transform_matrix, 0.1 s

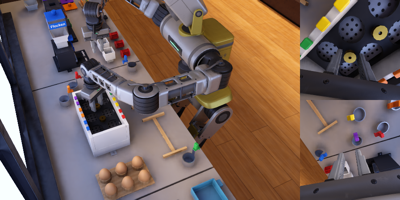R 369 -261 222, -1 -6 -100, 100 -9 0, 26. L 463 -22 113, 1 -1 -100, 82 57 0, 36. Base. Camera 629 900 1070, -29 -64 -71, -91 41 0
right matrix: 0.090 0.996 -0.005 0.369 0.994 -0.090 -0.061 -0.261 -0.061 0.000 -0.998 0.222; gripper: 0.026
left matrix: -0.566 0.824 0.005 0.463 0.824 0.566 -0.006 -0.022 -0.008 0.001 -1.000 0.113; gripper: 0.036
base: 0.000 0.000 0.000

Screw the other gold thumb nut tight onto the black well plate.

right matrix: 0.090 0.996 -0.005 0.369 0.994 -0.090 -0.061 -0.260 -0.061 0.000 -0.998 0.222
left matrix: -0.719 0.695 0.006 0.463 0.695 0.719 -0.005 -0.022 -0.008 0.001 -1.000 0.113
